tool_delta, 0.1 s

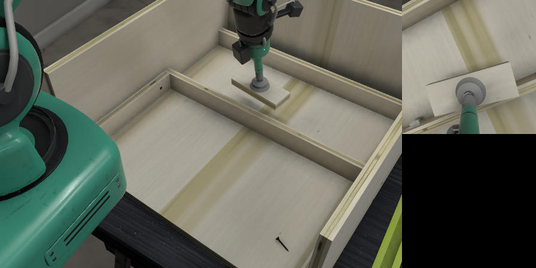R 125 633 754, 16 96 23, 53 12 -84, 0. Camera 737, -1 72 69, 100 1 0

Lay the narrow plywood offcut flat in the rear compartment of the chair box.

R537504529500498500500
